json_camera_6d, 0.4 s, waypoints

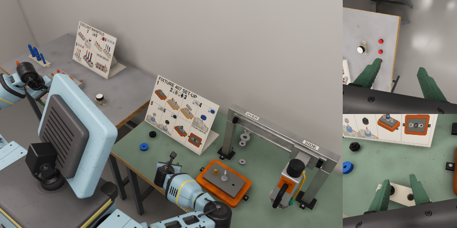R 7 249 1384, 20 -9 98, 97 13 -18, 38. L -582 -70 1357, 12 50 86, -68 67 -29, 72. Base. Camera 1248, -3 -70 -71
{"right": {"position": [0.007, 0.249, 1.384], "rotation": [0.114, -0.987, -0.109, 0.974, 0.133, -0.185], "gripper": 0.038}, "left": {"position": [-0.582, -0.070, 1.357], "rotation": [0.724, 0.548, -0.419, -0.680, 0.672, -0.294], "gripper": 0.072}, "base": [0.000, 0.000, 0.000]}

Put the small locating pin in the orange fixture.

{"right": {"position": [-0.029, 0.256, 1.400], "rotation": [0.115, -0.989, -0.094, 0.976, 0.130, -0.175], "gripper": 0.038}, "left": {"position": [-0.581, -0.070, 1.357], "rotation": [0.724, 0.548, -0.419, -0.680, 0.672, -0.294], "gripper": 0.072}, "base": [0.000, 0.000, 0.000]}
